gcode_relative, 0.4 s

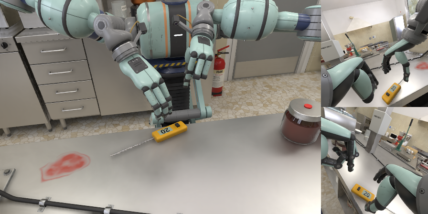R 478 -124 101, -5 18 -98, 89 45 3, 68, tips 15 5 124, 21 89 126, 4 89 125, -13 89 122. L 441 -38 131, 30 -35 -89, -94 3 -33, 0, tips 21 -44 80, 17 -47 124, 6 -44 74, -10 -40 66. Camera 973 -162 433, -82 8 -57, 13 99 -5

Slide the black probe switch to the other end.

T1 G91 G1 X-9.5 Y-9.5 Z19.1 A0.0 B0.0 C0.0 S96.0
T1 M100 (thumb) -0.1 -12.7 -0.8
T1 M100 (index) 0.1 12.0 -0.8
T1 M100 (middle) -0.1 12.5 0.4
T1 M100 (ring) -0.1 10.5 0.2
T2 G91 G1 X-11.2 Y-6.0 Z19.3
